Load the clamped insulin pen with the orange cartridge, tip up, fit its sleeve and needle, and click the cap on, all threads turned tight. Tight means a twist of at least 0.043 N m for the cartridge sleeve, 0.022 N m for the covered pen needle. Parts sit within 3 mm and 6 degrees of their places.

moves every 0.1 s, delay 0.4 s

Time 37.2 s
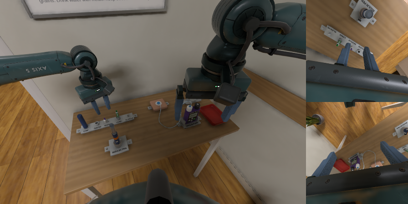C543 R532565305500600501400500503110e605522292 L450595341500600500432500427032e392534295

L489523515500467500500
L491531512501484500500
L494540507
L498543502
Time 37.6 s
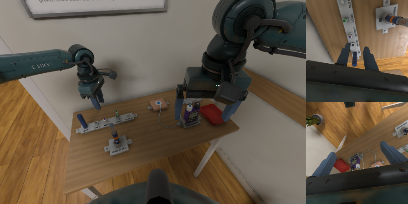C543 R532564305500600501400500503110e605521292 L443598352500600499504499400032e394534296

L500535500
L500522500
L500510500
L500503500
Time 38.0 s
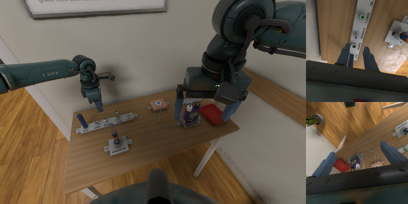C543 R532564305500600501400500503110e605521292 L440611357500600499535499406032e396540298

hold
hold
L500506500499500500497
L499514501
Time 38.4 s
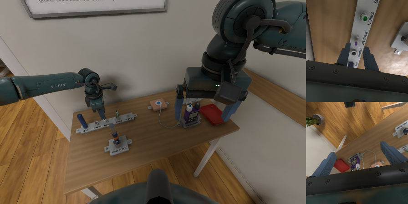C543 R532564305500600501400500503110e605521292 L440622357500600499535499406032e397545299

L499522501500500500495
L499524501500500500500
L499521500
L500515500e505504503
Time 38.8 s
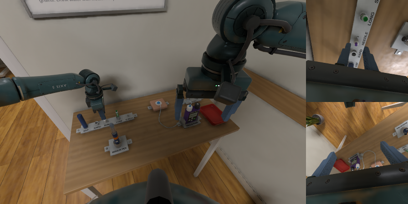C542 R532564305500600501400500503110e605521292 L440624357500600498535499406029e398545299

L500508500
hold
L500500500500500500497
L500499500500500500495
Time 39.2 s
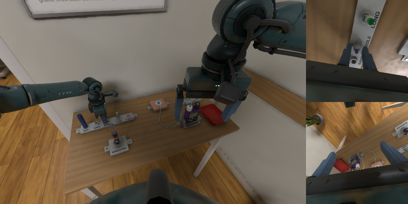C543 R532564305500600501400500503110e605521292 L439633357500600498535498406026e400550300

L500499500500500500495
L500500500500500500495
L500500500500500500495
L500500500500500500495
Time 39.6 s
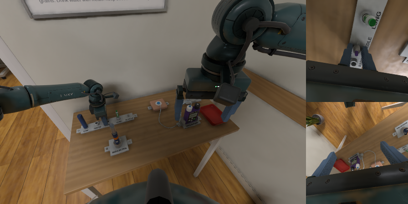C543 R532565305500600501400500503110e605522292 L439635357500600498535498406021e400550301

hold
L500500500500500500495
hold
hold
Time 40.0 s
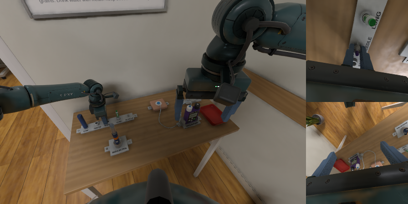C543 R532565305500600501400500503110e605522292 L439634357500600498535498406015e400550301

L500493500
L500483501500498500500
L500469501500485499500
L500459500500470499500
L501450499500460499500
L503446497500454499500
L507448492500449499500
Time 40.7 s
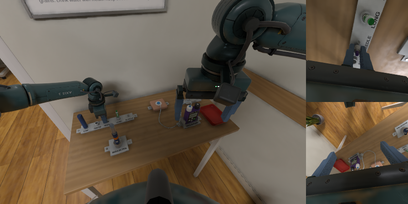C543 R532565305500600501400500503110e605522292 L439631357500600498536498407015e400549300

L511454486500447499500e493477493
L513466482499447499500e495479494
L514477480499447500500e496486495
L516485477499447500500e497490496
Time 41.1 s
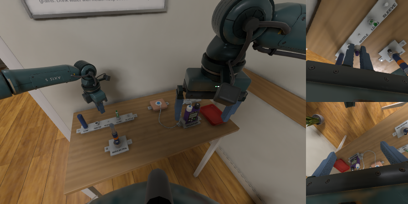C543 R532565305500600501400500503110e605522292 L440611357501600499579498439015e395540298

L518489474500446500500
L521494469499445500500
L524498466499444499500
L525501465499445499500
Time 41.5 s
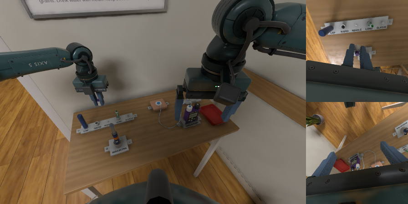C542 R532565305500600501400500503110e605522292 L445595350501600500599499512015e393532295

L524503466499448499500
L519503472498459500500e506495504
L513502481498472500500e505493503
L506501491499486499500e502498501
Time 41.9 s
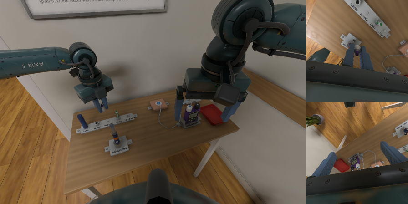C543 R532565305500600501400500503110e605522292 L453592337500600500560500580015e392529294

L502500497500495499500
L500500500
hold
L500501501
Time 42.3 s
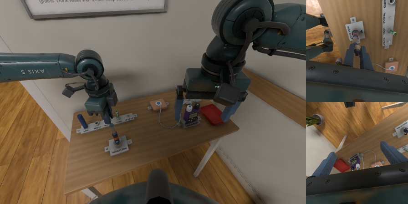C542 R532565305500600501400500503110e605522292 L461593325499600499505501600015e394527295

L500503501
L500506500
L500508500500500499500
L500508500
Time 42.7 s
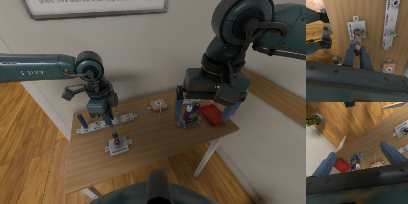C543 R532565305500600501400500503110e605522292 L462593324500600499500501600015e393528295

L500507500
L500506500
L500504500
hold
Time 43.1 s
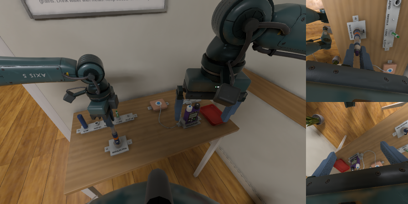C543 R532565305500600501400500503110e605522292 L462596325501600499500501600015e393529295

hold
L500503500500523500500
L500503500500545500500
L500503500500555500500
L500502500500556500500e501501501
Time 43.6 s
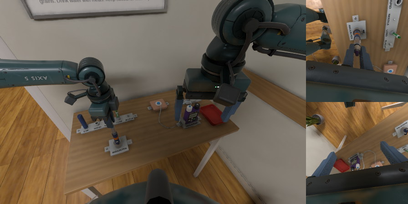C542 R532565305500600501400500503110e605522293 L462597325501600499500501600015e393530295

L500502500500556500500
L500502500500555500500
L500502500501555500500
L500502500501556500500e502500501
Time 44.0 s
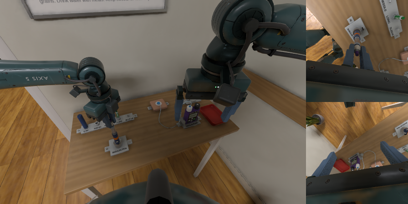C542 R532565305500600501400500503110e605522293 L462597325501600498550501587015e393531295

L500502500500556500500
L500502499500556500500
L500502499500556500500
L500502499500556500500
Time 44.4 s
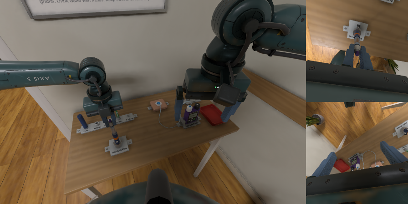C542 R532565305500600501400500503110e605522293 L462598325500600498597500524015e393532296

L501502499499556500500e501500501
L500502499499556500500
L500502499500556500500
L500502499500555500500
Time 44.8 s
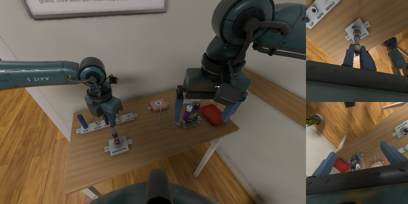C543 R532565305500600501400500503110e605522292 L462597324499600499584500446015e394532296

L500502499499555500500
L501502499499556500500e500498500
L500502499500556500500
L500502499500556500500
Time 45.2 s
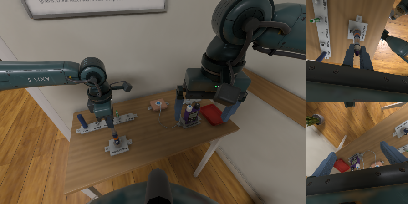C542 R532565305500600501400500503110e605522292 L462597325499600499518499402015e394532296

L500502499500556500500
L500502499500556501500
L500502499500556501500
L500502499499556500500e500501500
